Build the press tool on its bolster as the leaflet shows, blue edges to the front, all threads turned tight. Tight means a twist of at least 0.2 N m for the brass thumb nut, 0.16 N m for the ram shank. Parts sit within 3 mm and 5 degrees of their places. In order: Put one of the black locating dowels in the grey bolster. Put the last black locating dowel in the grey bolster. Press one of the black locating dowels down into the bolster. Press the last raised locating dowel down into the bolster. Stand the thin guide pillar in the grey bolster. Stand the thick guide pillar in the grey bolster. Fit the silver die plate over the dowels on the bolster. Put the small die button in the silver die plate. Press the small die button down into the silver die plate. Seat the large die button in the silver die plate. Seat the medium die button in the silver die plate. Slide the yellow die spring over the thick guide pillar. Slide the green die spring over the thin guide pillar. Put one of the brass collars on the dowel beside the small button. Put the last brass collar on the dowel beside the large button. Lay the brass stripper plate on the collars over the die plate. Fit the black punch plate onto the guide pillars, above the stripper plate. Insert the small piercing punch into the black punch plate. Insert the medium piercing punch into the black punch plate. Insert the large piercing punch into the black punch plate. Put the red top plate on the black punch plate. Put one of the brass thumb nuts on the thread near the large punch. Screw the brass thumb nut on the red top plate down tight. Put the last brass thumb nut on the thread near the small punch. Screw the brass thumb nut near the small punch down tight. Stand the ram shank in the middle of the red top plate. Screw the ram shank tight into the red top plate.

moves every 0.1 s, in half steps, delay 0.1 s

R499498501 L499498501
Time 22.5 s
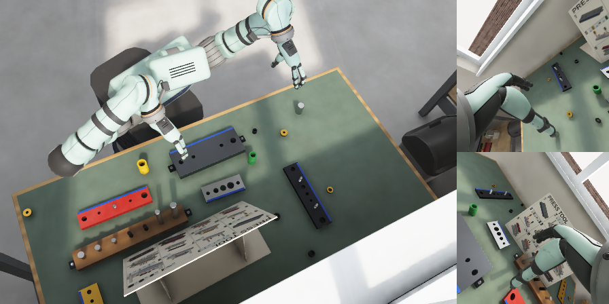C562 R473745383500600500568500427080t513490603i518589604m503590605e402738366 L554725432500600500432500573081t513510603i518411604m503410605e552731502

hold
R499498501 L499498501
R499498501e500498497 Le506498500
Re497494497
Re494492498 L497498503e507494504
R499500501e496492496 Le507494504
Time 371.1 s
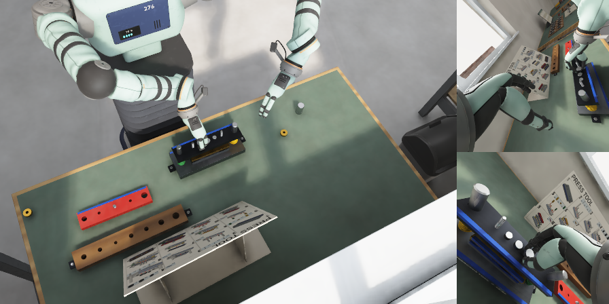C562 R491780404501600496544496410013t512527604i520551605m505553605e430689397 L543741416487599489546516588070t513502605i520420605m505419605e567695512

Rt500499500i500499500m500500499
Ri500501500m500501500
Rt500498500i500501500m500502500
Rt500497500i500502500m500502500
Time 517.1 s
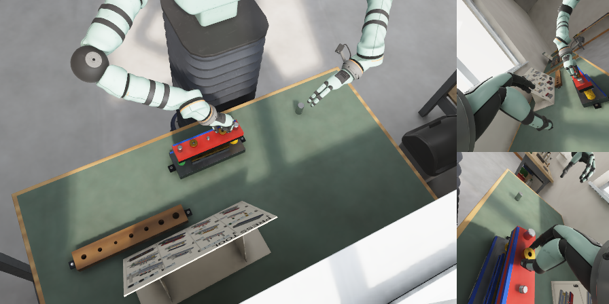C562 R509774412499600501600501496011t512522604i513555605m505537553e423693412 L581743425453585477555549568070t513502605i520420605m505419605e629706520

R499498501499596501500
R500498500497606500500
R500498500496610499500
R499498501496610502500
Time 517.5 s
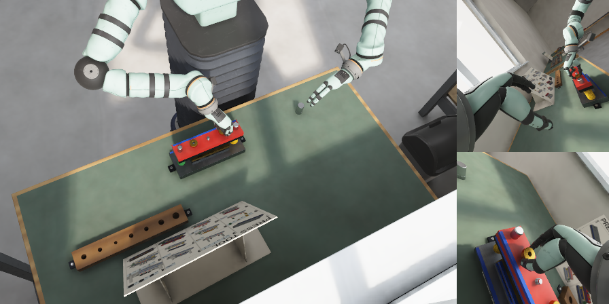C562 R509774412500600502571501430011t513522604i513555605m505537553e419712420 L580743425453585476555549568070t513502605i520420605m505419605e629706520

R499498499497610503500
R500496500496580502500
R499496501496534502500
hold
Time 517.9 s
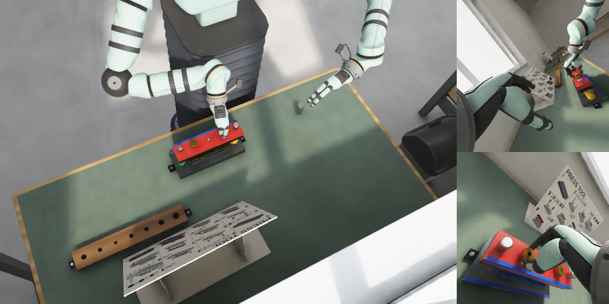C562 R509774412501600501512501401011t513522604i513555605m505537553e430732427 L581743425453585477555549568070t513502605i520420605m505419605e629706520

R497496500499500501500
hold
hold
hold
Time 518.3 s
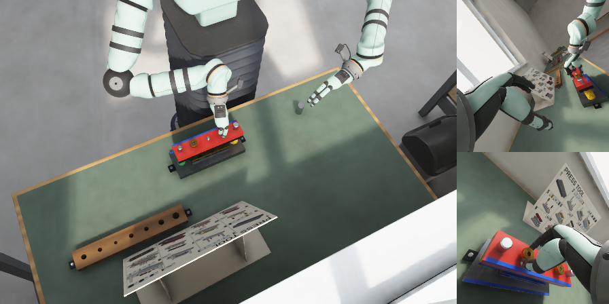C562 R509774412500600500511500401011t513522604i513555605m505537553e431733428 L581743425453585476555549568070t513502605i520420605m505419605e629706520

hold
R500498500500498500500t501511497i502490497
R500498500500494500500t500503499i500497499
R499496501500484500500t500499500i500501500
R499496501500474500500t500499500i500502500
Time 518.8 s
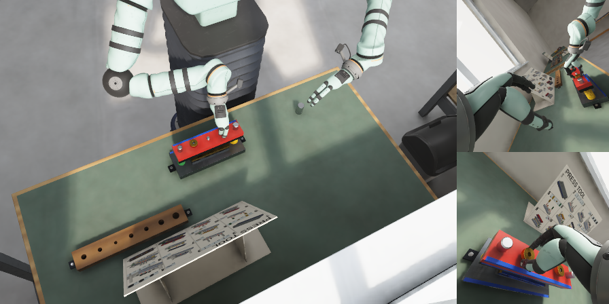C562 R509774412500600500515500401013t513520604i513555605m505537553e431732428 L580743425453585476555549568070t513502605i520420605m505419605e629706520

R499498501500454500500t500499500i500502500e467452474
R499498501500434500500t500498500i500502500
R499498501501414499500t500498500i500502500
R499496501501400499500
